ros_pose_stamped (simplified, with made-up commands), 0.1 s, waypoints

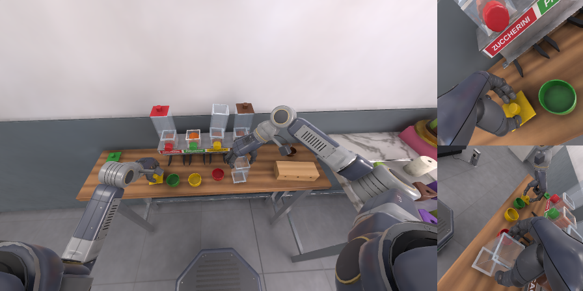R 447 -109 919, 0 0 -100, -11 99 0, 63, tips 15 7 125, 24 85 125, 7 85 125, -10 40 66, -21 39 59. L 457 261 831, 0 0 -100, -100 -1 0, 29, tips 15 -25 125, 24 -69 125, 6 -69 126, -10 -40 66, -22 -39 60. Base. Camera 111 -3 1420, 65 -3 -76, -4 -100 0
right_pose: {position: {x: 0.4470, y: -0.1087, z: 0.9192}, orientation: {x: -0.054, y: 0.999, z: -0.001, w: 0.000}}
right_gripper: {position: 0.0627}
right_thumb: {thumb_x: 0.0149, thumb_y: 0.0074, thumb_z: 0.1246}
right_index: {index_x: 0.0238, index_y: 0.0847, index_z: 0.1254}
right_middle: {middle_x: 0.0066, middle_y: 0.0854, middle_z: 0.1253}
right_ring: {ring_x: -0.0096, ring_y: 0.0405, ring_z: 0.0661}
right_little: {little_x: -0.0210, little_y: 0.0392, little_z: 0.0594}
left_pose: {position: {x: 0.4573, y: 0.2614, z: 0.8313}, orientation: {x: 0.710, y: -0.704, z: 0.000, w: 0.001}}
left_gripper: {position: 0.0292}
left_thumb: {thumb_x: 0.0152, thumb_y: -0.0247, thumb_z: 0.1246}
left_index: {index_x: 0.0235, index_y: -0.0687, index_z: 0.1255}
left_middle: {middle_x: 0.0059, middle_y: -0.0691, middle_z: 0.1256}
left_ring: {ring_x: -0.0098, ring_y: -0.0399, ring_z: 0.0662}
left_little: {little_x: -0.0216, little_y: -0.0394, little_z: 0.0599}
base: {forward: 0.0000, left: 0.0000, turn_left: 0.000}

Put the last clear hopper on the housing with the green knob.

right_pose: {position: {x: 0.4469, y: -0.1085, z: 0.9167}, orientation: {x: -0.053, y: 0.999, z: 0.000, w: -0.004}}
right_gripper: {position: 0.0524}
right_thumb: {thumb_x: 0.0149, thumb_y: 0.0114, thumb_z: 0.1246}
right_index: {index_x: 0.0238, index_y: 0.0786, index_z: 0.1254}
right_middle: {middle_x: 0.0066, middle_y: 0.0793, middle_z: 0.1253}
right_ring: {ring_x: -0.0097, ring_y: 0.0400, ring_z: 0.0657}
right_little: {little_x: -0.0215, little_y: 0.0392, little_z: 0.0587}
left_pose: {position: {x: 0.4573, y: 0.2615, z: 0.8313}, orientation: {x: 0.710, y: -0.704, z: 0.000, w: 0.002}}
left_gripper: {position: 0.0294}
left_thumb: {thumb_x: 0.0153, thumb_y: -0.0244, thumb_z: 0.1247}
left_index: {index_x: 0.0235, index_y: -0.0688, index_z: 0.1255}
left_middle: {middle_x: 0.0059, middle_y: -0.0693, middle_z: 0.1257}
left_ring: {ring_x: -0.0098, ring_y: -0.0399, ring_z: 0.0663}
left_little: {little_x: -0.0214, little_y: -0.0394, little_z: 0.0600}
base: {forward: 0.0000, left: -0.0010, turn_left: 0.000}
